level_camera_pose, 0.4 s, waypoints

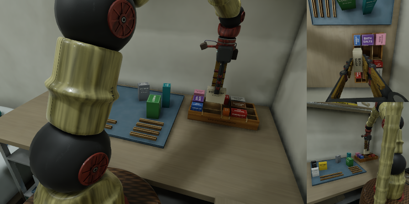R 272 350 759, -1 100 0, 27 0 96, 30. Base. Camera 515, 1 49 87, 100 -1 0
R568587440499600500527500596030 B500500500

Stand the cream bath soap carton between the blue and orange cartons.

R568591440499600500527500596026
